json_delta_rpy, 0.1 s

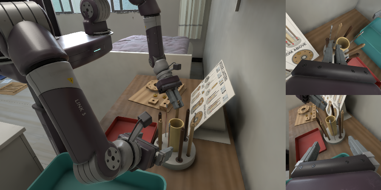R 508 -109 225, 5 82 -57, 100 -7 -1, 94. L 495 134 212, 64 -42 -64, -54 -84 0, 13. Base. Camera 666 -402 598, -46 72 -52, 86 51 -4

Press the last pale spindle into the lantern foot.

{"left": {"grip": 0.00}}
